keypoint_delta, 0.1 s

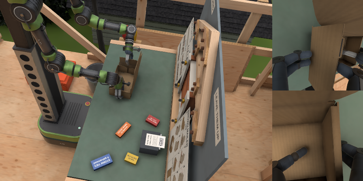R -6 1447 1046, 22 97 -11, -23 -6 -97, 48, tips 0 -33 130, 12 32 131, -12 32 130. L 34 1370 1257, 4 90 -43, -21 -42 -88, 30, tips 0 24 130, 12 -22 130, -12 -23 131. Base. Camera 1472, 5 80 60, 100 -6 0

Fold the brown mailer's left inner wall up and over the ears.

R499510503495500479501498508t500498503i500493498m500494498 L496494479501498499498497489t500500500i500499500m500503500 B500500500
